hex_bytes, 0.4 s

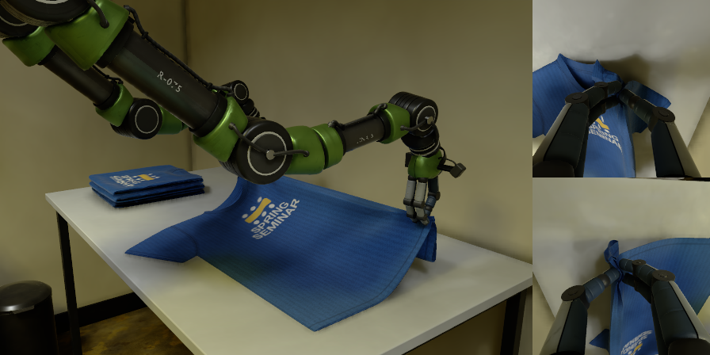R 330 333 984, -1 100 -1, -74 -1 -68, 0, tips 0 -10 145, 12 5 146, -12 7 146. L -41 333 1507, -1 100 0, 90 1 45, 0, tips 0 5 145, 12 -8 147, -12 -10 146. Base. Camera 475, 0 24 97, 100 1 0

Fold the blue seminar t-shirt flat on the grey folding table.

80A80A5FB800800800FFF8008008008008008008008008008037FA604800800800FFF800800800800800800800800800800800800
